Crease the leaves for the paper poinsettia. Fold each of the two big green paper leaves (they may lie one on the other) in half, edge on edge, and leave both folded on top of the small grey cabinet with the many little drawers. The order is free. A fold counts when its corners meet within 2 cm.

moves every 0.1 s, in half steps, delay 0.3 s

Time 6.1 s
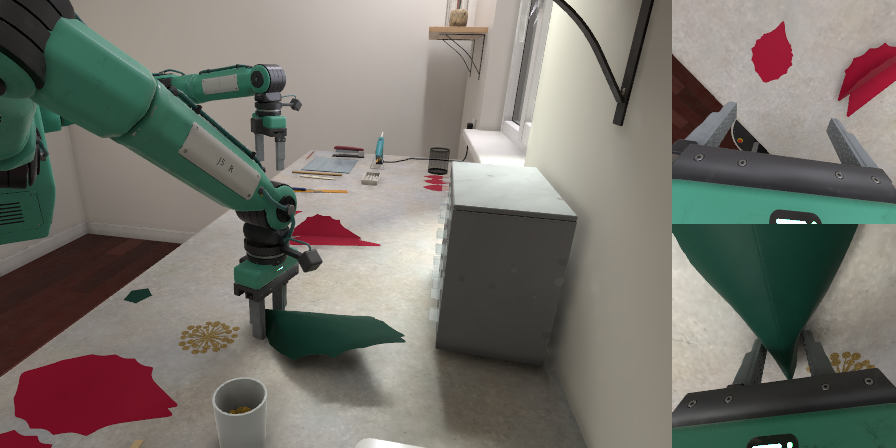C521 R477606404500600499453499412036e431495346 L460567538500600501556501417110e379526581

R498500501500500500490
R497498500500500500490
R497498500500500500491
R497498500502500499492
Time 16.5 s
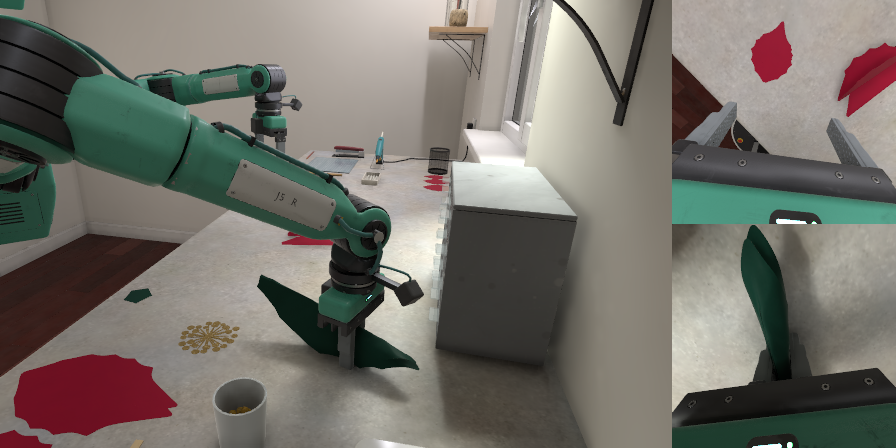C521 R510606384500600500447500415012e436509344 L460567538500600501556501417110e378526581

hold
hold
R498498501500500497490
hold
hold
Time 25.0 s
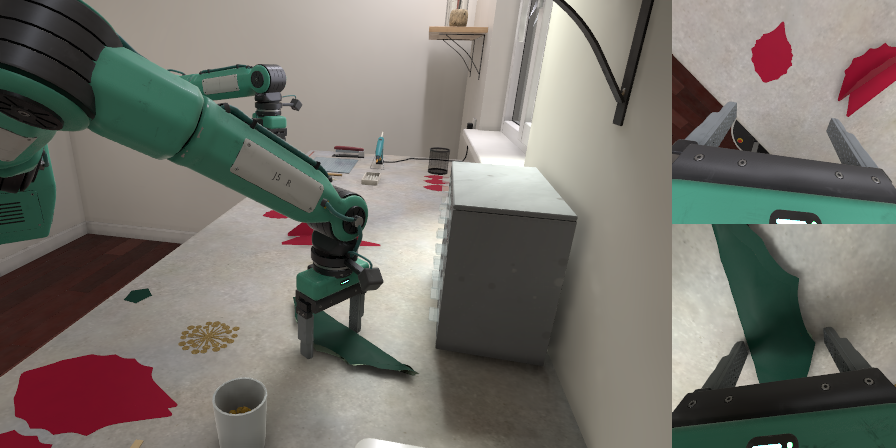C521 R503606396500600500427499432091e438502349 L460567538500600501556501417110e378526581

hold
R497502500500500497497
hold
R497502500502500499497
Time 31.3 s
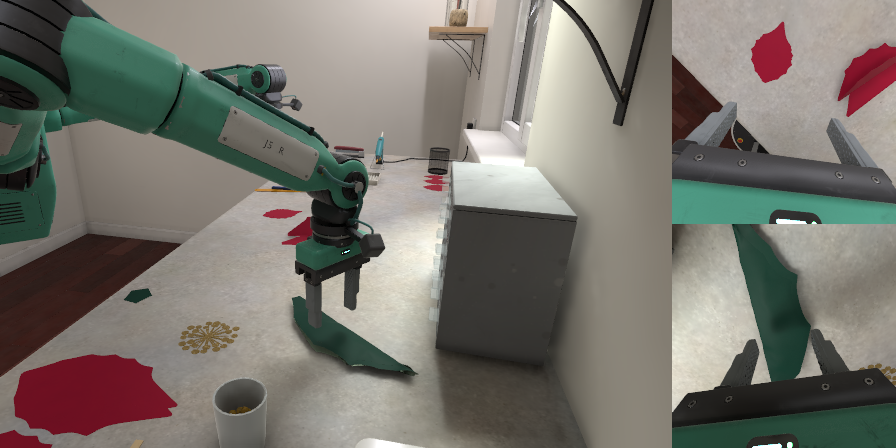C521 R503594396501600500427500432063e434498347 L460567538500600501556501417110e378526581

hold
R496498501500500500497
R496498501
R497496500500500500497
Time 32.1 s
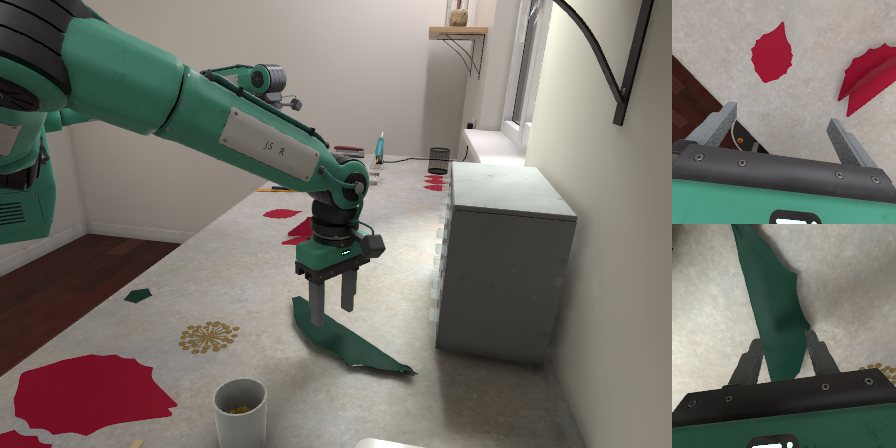C521 R503594396500600500427500432051e434498347 L460567538500600501556501417110e378526581

hold
R497498500500500500497
hold
R497498500500500500497
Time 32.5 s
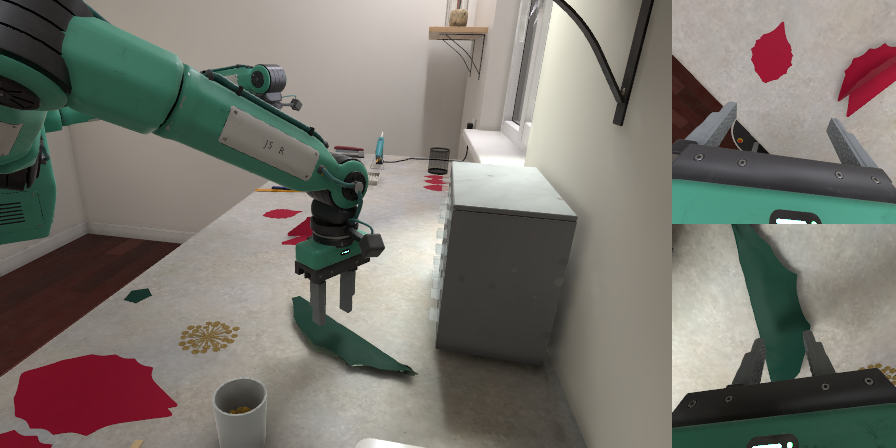C521 R503594396501600500427500432045e434498348 L460567538500600501556501417110e378526581

hold
R496496501500500500497
hold
R497496500500500500497
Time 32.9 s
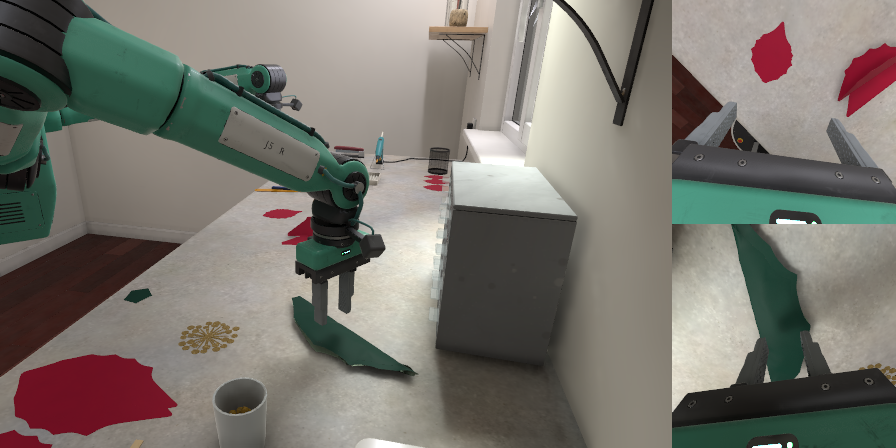C521 R503594396500600500427500432039e434498348 L460567538500600501556501417110e378526581

hold
R497498500500500500497
hold
R496498501499500498497
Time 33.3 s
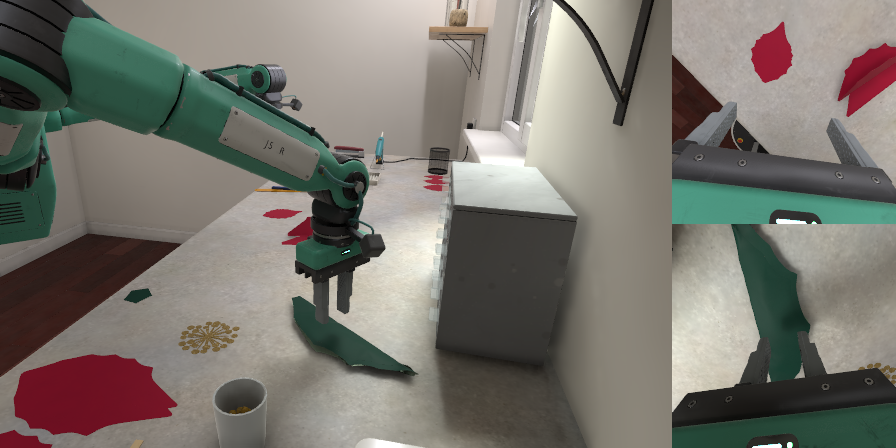C521 R503594396500600500427500432033e434498347 L460567538500600501556501417110e378526581

R496498501499500498540
R496500501500500500540
R496506498500500500540
R495516496500500500540
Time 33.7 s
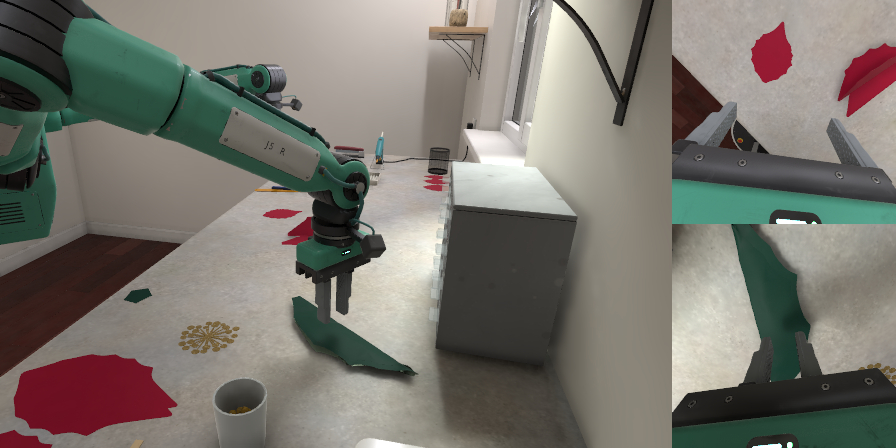C521 R503594396500600500427500432027e434498348 L460567538500600501556501417110e378526581

R494522499502500499540
R496528501502500499540e513512507
R497534500500500500519
R497532500
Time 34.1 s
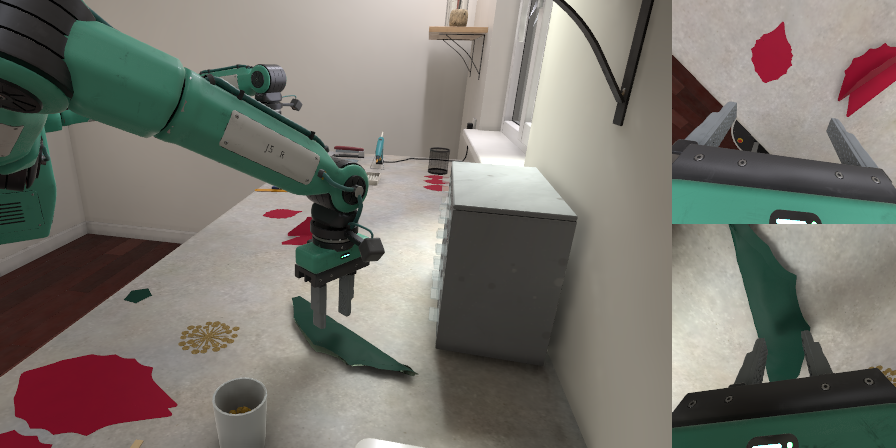C521 R502596396500600499427500432052e434499347 L460567538500600501556501417110e378526581

R497524500500500500494
R497512500
R497506500
R496502501
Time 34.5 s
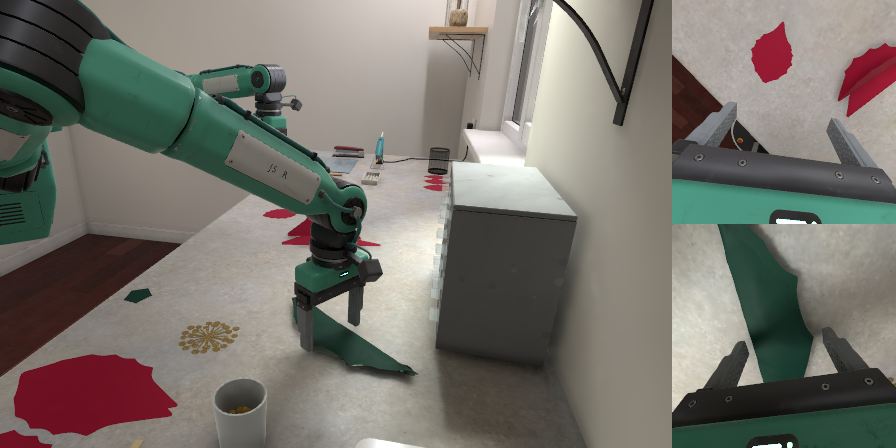C521 R502602396500600500427500432090e437501348 L460567538500600501556501417110e378526581

hold
hold
R497496500500500500497
hold
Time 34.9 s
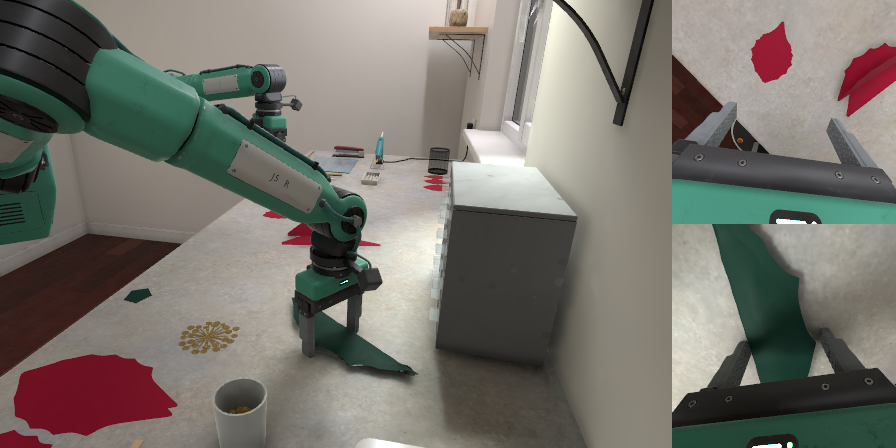C521 R502606396500600500427500432084e437502349 L460567538500600501556501417110e378526581

R497498500499500498497
hold
R496496501500500500497
hold
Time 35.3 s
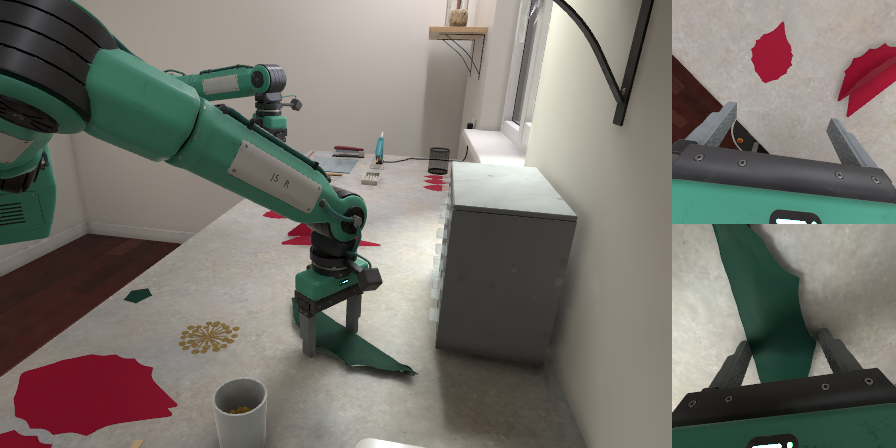C521 R502606396500600500427500432078e437502349 L460567538500600501556501417110e378526581

R497496500500500500497
hold
hold
hold
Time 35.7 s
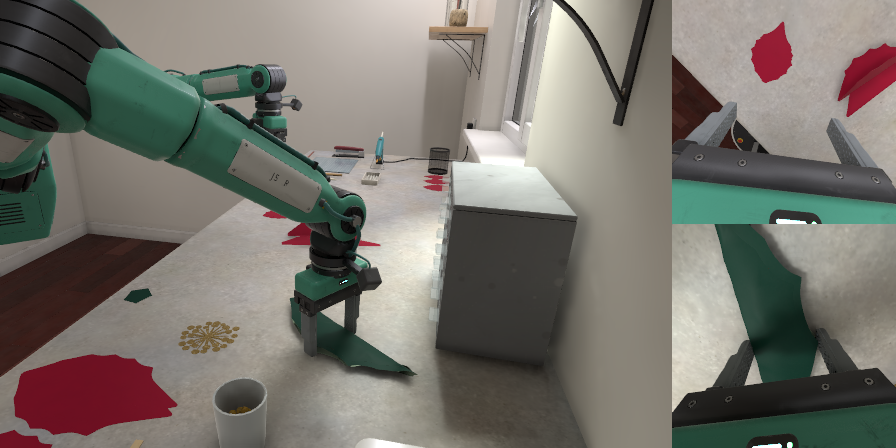C521 R502606396500600500427500432073e437502349 L460567538500600501556501417110e378526581

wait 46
R497484500
R497468500
R497454502
R496450501
R497454500
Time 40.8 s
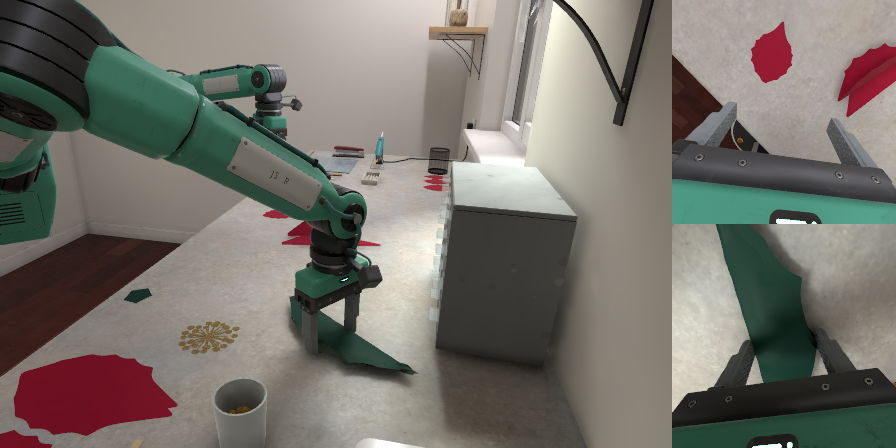C521 R502604396500600500427500432073e437502348 L460568538500600501556501417110e378526581

R497464500
R497480500
hold
hold
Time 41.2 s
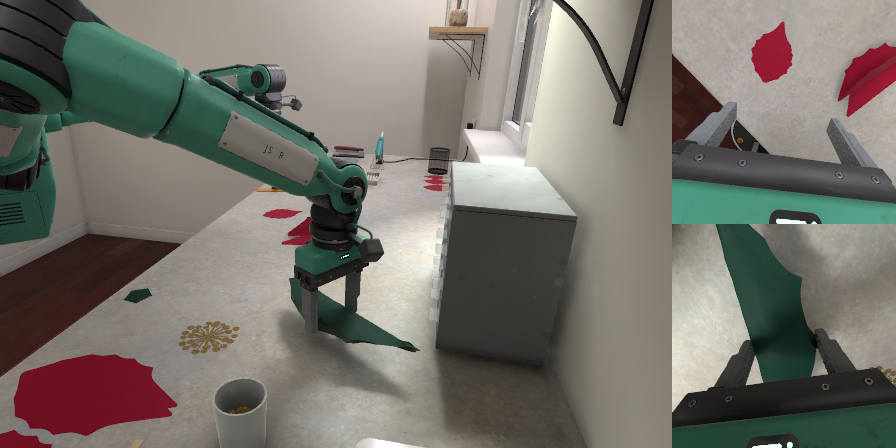C521 R502595396500600500427500432073e434498347 L460567538500600501556501417110e378526581

hold
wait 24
R498474501502506496500e494486502
R498448501502512493500e483472501
R500426503503516490500e474464500
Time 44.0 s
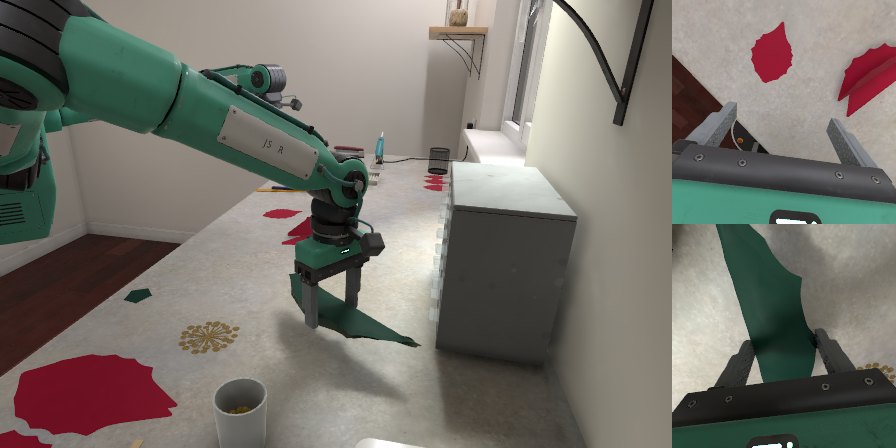C521 R502593396500600500427500432073e433498347 L460567538500600501556501417110e378526581

R504418505503520488500
R517412509503524485500
R527414515505528484500
R536418520504530482500
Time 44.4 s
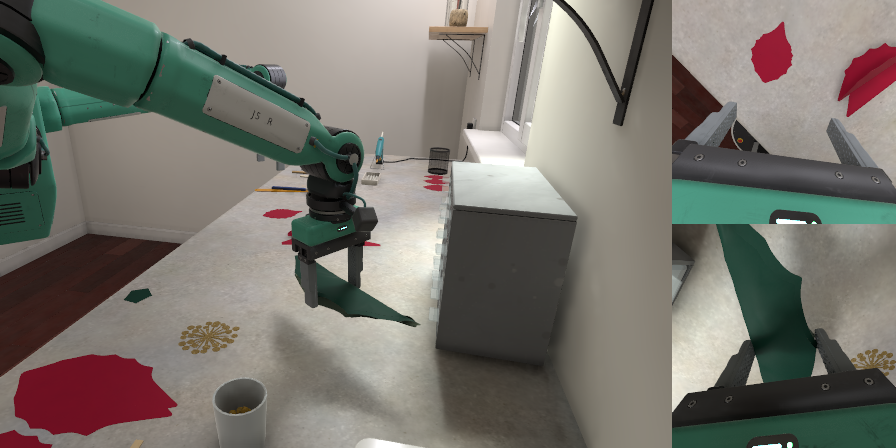C521 R503582396506600501421505439073e429492347 L460567538500600501556501417110e378526581

R541422524504530482500e500458533
R544422524505530481500e502458539
R543422523505530481500
R543420523505532481500
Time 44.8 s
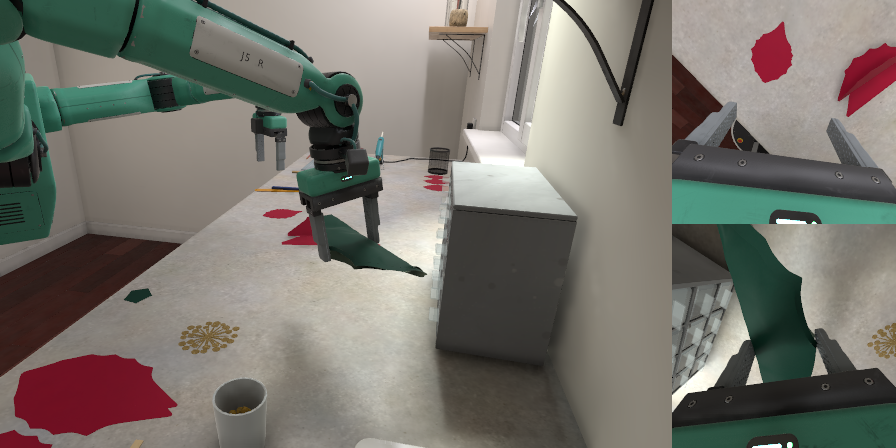C521 R510565399519598501411517457073e425484349 L460567538500600501556501417110e378526581

R544420524505532481500
R545426523505530481500
R547430522505530481500e513476543
R550438522505530481500e524494535
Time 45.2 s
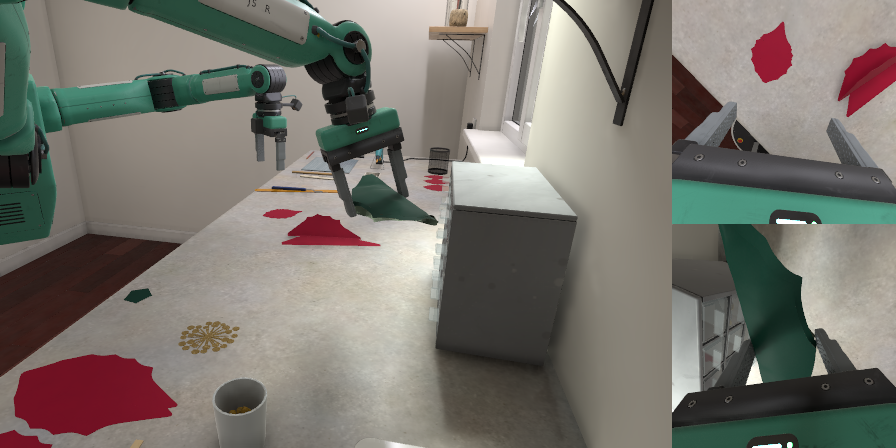C521 R520549404532595499407531479073e424475357 L460567538500600501556501417110e378526581

R557448525504530482500e536508530
R572460528503524485500e551514547
R584472534501516489500e567526557
R592488538501510492500
